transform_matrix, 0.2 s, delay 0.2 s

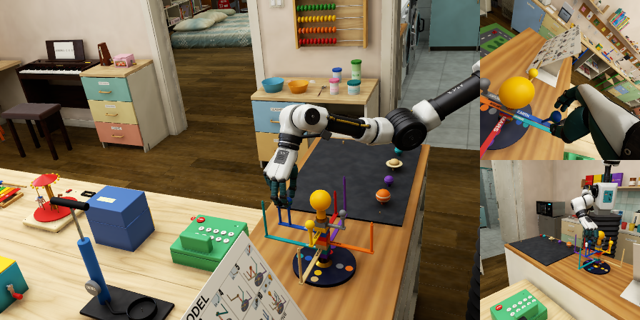R 650 -333 211, -1 1 -100, 87 49 0, 32, tips 14 22 124, 24 69 126, 6 70 125, -10 42 57, -22 41 52. Base. Camera 1127 593 894, -32 -83 -46, -90 42 -13
matrix: -0.493 0.870 -0.011 0.650 0.870 0.494 0.012 -0.333 0.016 -0.003 -1.000 0.211; gripper: 0.032; thumb: 0.014 0.022 0.124; index: 0.024 0.069 0.126; middle: 0.006 0.070 0.125; ring: -0.010 0.042 0.057; little: -0.022 0.041 0.052
base: 0.000 0.000 0.000

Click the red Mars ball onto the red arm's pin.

matrix: -0.494 0.869 -0.012 0.650 0.869 0.494 0.014 -0.332 0.018 -0.003 -1.000 0.239; gripper: 0.041; thumb: 0.015 0.019 0.124; index: 0.024 0.075 0.126; middle: 0.006 0.074 0.126; ring: -0.010 0.041 0.064; little: -0.022 0.040 0.057
